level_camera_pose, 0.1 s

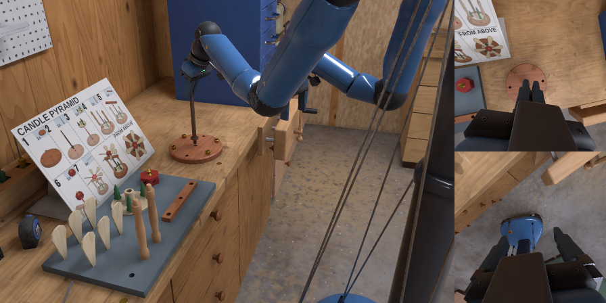R 211 561 1288, 0 100 0, 68 0 74, 94. L -141 472 1270, -35 89 28, 63 0 78, 9. Base. Camera 692, -1 48 88, 100 3 0
R553640572500600500568500574094 L465618568465589528563500578009 B500500500

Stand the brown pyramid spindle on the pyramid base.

L465619567466590528563500578000
